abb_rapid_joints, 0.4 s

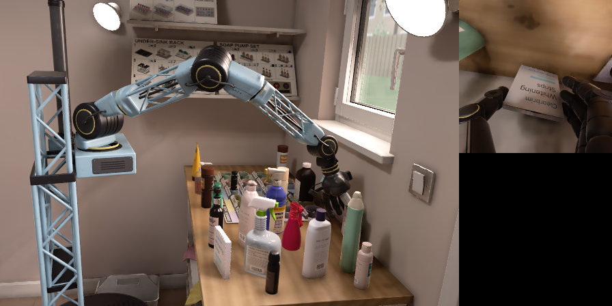R joints 47 61 30 74 -44 30 -82, 867 -462 98, 38 -17 -91, 20 98 -9, 100, tips 0 -64 176, 30 59 178, 0 59 178, -30 62 178. Torso joints 571. Camera -28 -1454 644, 38 89 -25, 92 -38 4
MoveAbsJ [47.4,61.2,29.7,74.4,-43.8,29.8,-81.9], vmax, fine, tool0;
g_MoveTo 100.2;
Set_thumb [0.0,-64.2,175.9];
Set_index [30.3,59.0,178.1];
Set_middle [0.0,59.3,178.1];
Set_ring [-30.3,61.9,178.0];
Set_torso [571.0];

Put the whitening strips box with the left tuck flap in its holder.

g_MoveTo 90.2;
Set_thumb [0.0,-56.7,176.1];
Set_index [30.3,51.7,178.1];
Set_middle [0.0,52.0,178.1];
Set_ring [-30.3,53.3,178.0];
